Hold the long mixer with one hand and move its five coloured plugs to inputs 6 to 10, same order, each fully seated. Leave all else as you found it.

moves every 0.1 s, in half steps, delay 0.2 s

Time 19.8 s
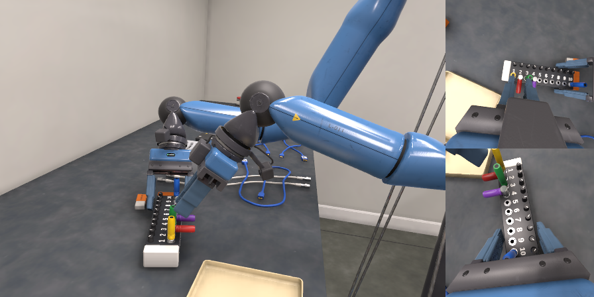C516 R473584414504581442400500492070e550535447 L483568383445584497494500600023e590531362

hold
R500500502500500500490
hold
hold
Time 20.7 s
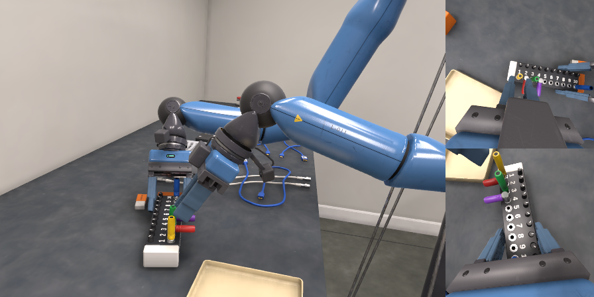C516 R473584412505581442400500492060e550536446 L483567381446584496492500600023e590532361

R500502500
R503516496504500501500
R503528492508500501488
R506536491510500500500
R506546491510500500500
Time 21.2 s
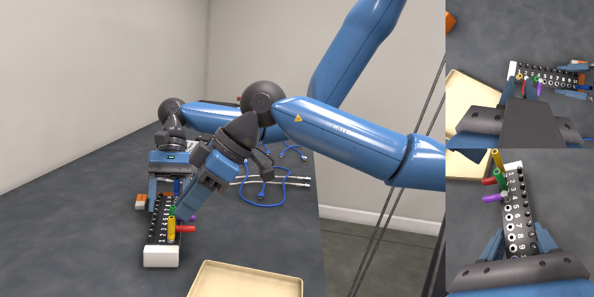C516 R473585412504582443400500492060e550535446 L483567381446584496492500600023e590531361

R506546491
L492506499
R506546489502500500500
hold
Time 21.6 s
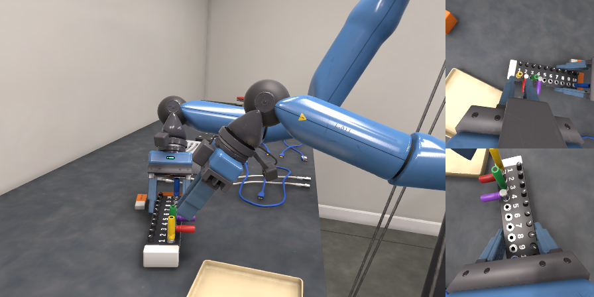C516 R473585412504585448400500492060e549535445 L484567381445584496492500600023e590531361

hold
hold
L490504498
L488506498
L489506496
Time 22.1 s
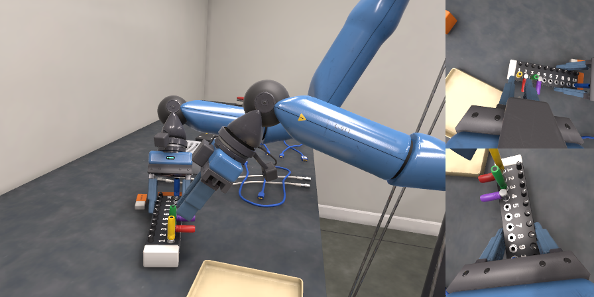C516 R473585412504586448400500492060e550535445 L484567381445584496492500600023e590532361

hold
hold
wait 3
L480518499
L466530496
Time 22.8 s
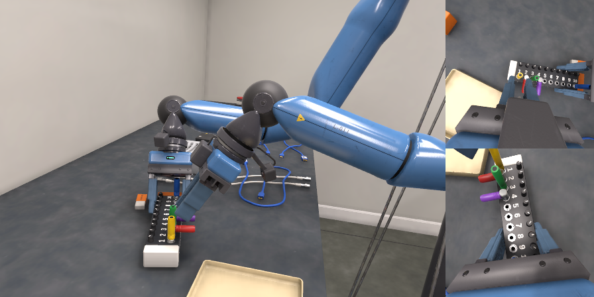C516 R473585412504586449400500492060e550535444 L483567381445584496492500600023e590531361

L462534496
L466532496
L478522496
hold
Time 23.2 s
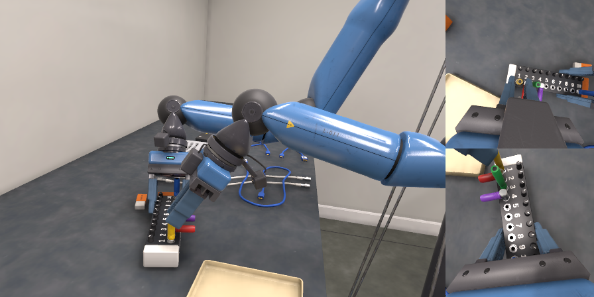C516 R473585412504586449400500492060e550535444 L479571381445584496492500600023e586529361

hold
L492504499500500498477
hold
hold
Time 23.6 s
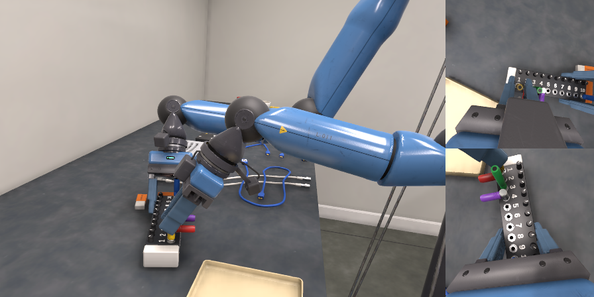C516 R473585412504586449400500492060e550535444 L477573380445584496492500600023e585528361

hold
hold
hold
L494504499500500500500
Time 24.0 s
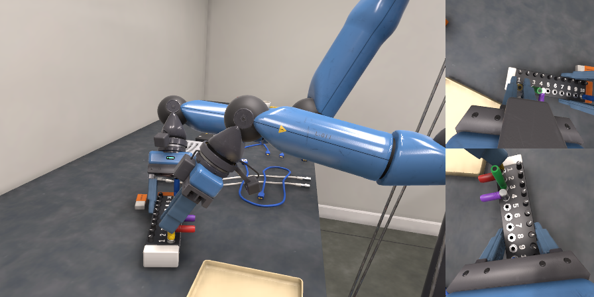C516 R473585412504586449400500492060e550535444 L477573381446584496492500600012e585528361

L492500499
L492492499500500502500
L492484499
L492476499
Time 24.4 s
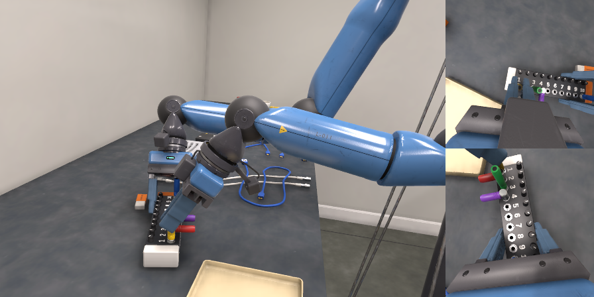C516 R473585412504586449400500492060e550535444 L477573381445584496492500600012e585528361

L492470499
L492472499
L490474498
L490482498
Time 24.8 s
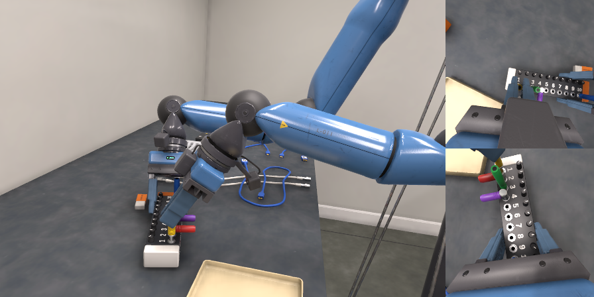C516 R473585412504586449400500492060e550535444 L477571381445584496492500600012e585529361

L492494499
hold
hold
hold
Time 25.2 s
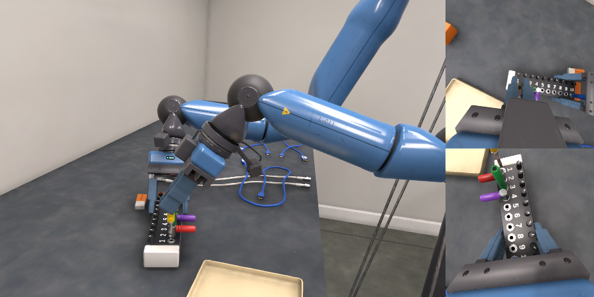C516 R473585412504586449400500492060e550535444 L477564380444583496492500600012e585528361

hold
hold
L492508499
hold
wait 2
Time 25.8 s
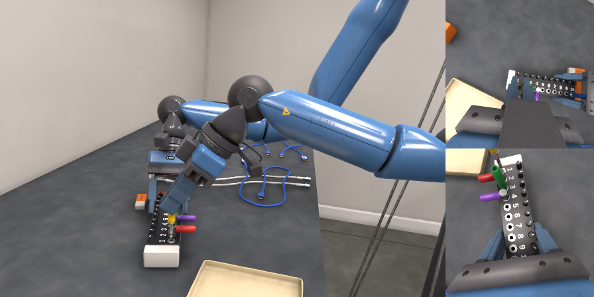C516 R473585412504586449400500492060e550535444 L477565381444583496492500600012e585528361

L492484499
L492462501500500498500
L491450505
L492450513
L488462534
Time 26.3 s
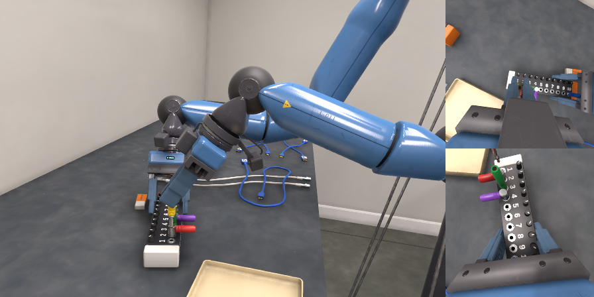C516 R473585412504586449400500492060e550535444 L477560381444583496492500600012e584528362

L484478556
L486494569
L486506571
L485518564
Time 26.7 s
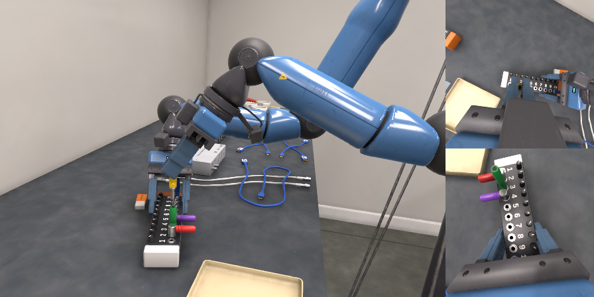C516 R473585412504586449400500492060e550535444 L476550388445583496492500600012e580524366

L487530553
L490544533
L491556515
L491556505
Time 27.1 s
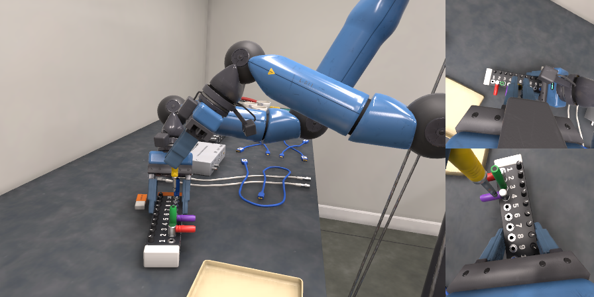C516 R473585412504586449400500492060e550535444 L475553403445583495492500600012e578520373

L492550501
L494538499
L494526497
L492522497
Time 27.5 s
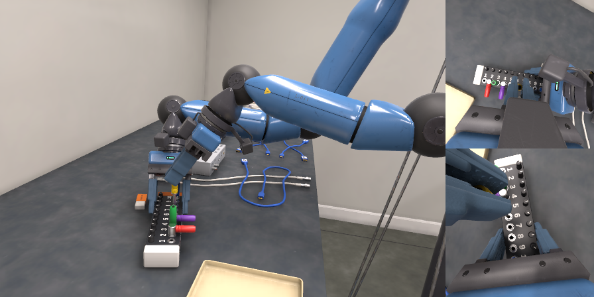C516 R473585412504586449400500492060e550535444 L475564405445583496492500600012e578521373

L492524499
L492526499
L492524499
L492522499
